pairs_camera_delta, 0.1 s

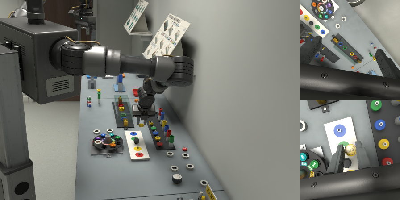R -44 116 1509, -12 65 75, 99 0 17, 24. L -310 -286 1408, -7 92 39, -71 -32 63, 110. Base. Camera 808, 7 -92 -39

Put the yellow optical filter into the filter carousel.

R: position x=-42 y=+11 z=-31 rotation rx=+0.2 ry=-3.2 rz=-1.3 grip=-3 | L: position x=+0 y=+0 z=+0 | base forward=+0 left=+0 turn_left=+0.0
